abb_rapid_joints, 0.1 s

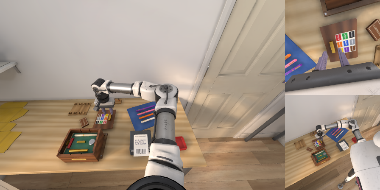R joints 1 94 -98 91 -87 82 -109, 640 387 82, 1 0 -100, -32 95 0, 35. Torso joints 654. Base. Camera 250 25 654, 72 22 -65, 30 -96 0
MoveAbsJ [0.7,93.9,-98.1,90.8,-86.8,81.9,-109.2], vmax, fine, tool0;
g_MoveTo 34.5;
Set_torso [653.8];
Set_base [0.0,0.0,0.0];

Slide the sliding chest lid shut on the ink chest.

MoveAbsJ [0.3,92.1,-99.6,89.9,-88.0,80.5,-109.7], vmax, fine, tool0;
Set_base [-0.1,0.2,0.0];
